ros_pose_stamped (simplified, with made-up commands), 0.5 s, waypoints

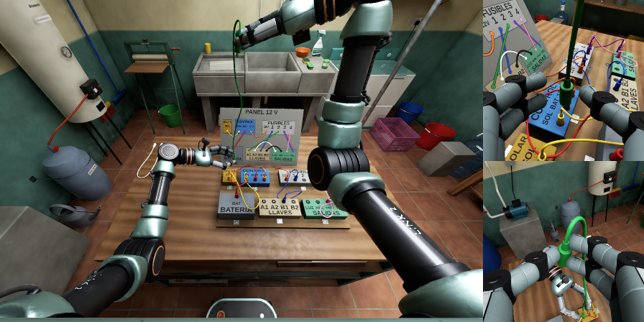R 583 -1 639, 28 87 -41, 94 -34 -6, 5, tips 0 -11 145, 12 11 146, -12 10 146. L 619 44 226, 27 -90 -33, -95 -31 5, 31, tips 0 24 146, 12 -24 147, -12 -24 147. Base. Head 0 48. Camera 134 2 747, 67 0 -74, 0 -100 0
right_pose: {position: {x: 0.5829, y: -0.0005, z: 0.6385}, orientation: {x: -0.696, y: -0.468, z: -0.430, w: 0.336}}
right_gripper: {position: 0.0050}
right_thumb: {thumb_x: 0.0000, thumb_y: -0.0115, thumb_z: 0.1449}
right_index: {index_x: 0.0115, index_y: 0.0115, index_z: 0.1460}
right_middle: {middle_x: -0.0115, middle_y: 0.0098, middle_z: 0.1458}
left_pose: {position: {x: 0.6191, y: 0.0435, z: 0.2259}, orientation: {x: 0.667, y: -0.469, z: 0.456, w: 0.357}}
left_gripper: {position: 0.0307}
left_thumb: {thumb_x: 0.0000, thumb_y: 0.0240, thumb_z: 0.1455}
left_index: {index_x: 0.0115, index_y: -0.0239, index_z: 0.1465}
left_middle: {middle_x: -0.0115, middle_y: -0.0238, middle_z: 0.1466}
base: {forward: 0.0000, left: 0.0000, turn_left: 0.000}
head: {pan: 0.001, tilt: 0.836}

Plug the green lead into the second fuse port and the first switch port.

right_pose: {position: {x: 0.5830, y: -0.0017, z: 0.6385}, orientation: {x: -0.695, y: -0.468, z: -0.430, w: 0.336}}
right_gripper: {position: 0.0000}
right_thumb: {thumb_x: 0.0000, thumb_y: -0.0010, thumb_z: 0.1400}
right_index: {index_x: 0.0115, index_y: 0.0043, index_z: 0.1431}
right_middle: {middle_x: -0.0115, middle_y: 0.0028, middle_z: 0.1429}
left_pose: {position: {x: 0.6206, y: 0.0376, z: 0.2239}, orientation: {x: 0.672, y: -0.473, z: 0.449, w: 0.350}}
left_gripper: {position: 0.0142}
left_thumb: {thumb_x: 0.0000, thumb_y: 0.0149, thumb_z: 0.1454}
left_index: {index_x: 0.0115, index_y: -0.0151, index_z: 0.1465}
left_middle: {middle_x: -0.0115, middle_y: -0.0151, middle_z: 0.1465}
base: {forward: 0.0001, left: 0.0001, turn_left: 0.000}
